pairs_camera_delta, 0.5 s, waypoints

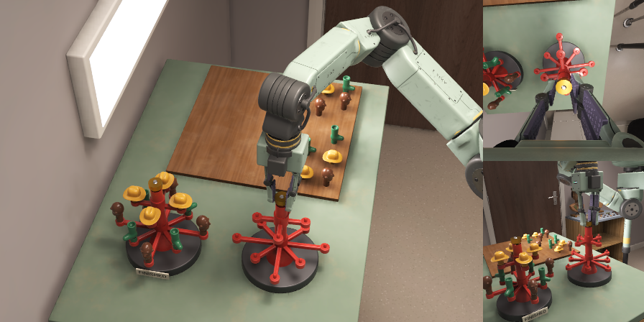R 76 64 1498, 2 70 71, 96 20 -22, 25. Base. Camera 1320, -2 -70 -71

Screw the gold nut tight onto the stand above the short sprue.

position x=+1 y=+0 z=+0 rotation rx=+0.0 ry=-1.6 rz=-1.7 grip=+10 | base forward=+0 left=+0 turn_left=+0.0
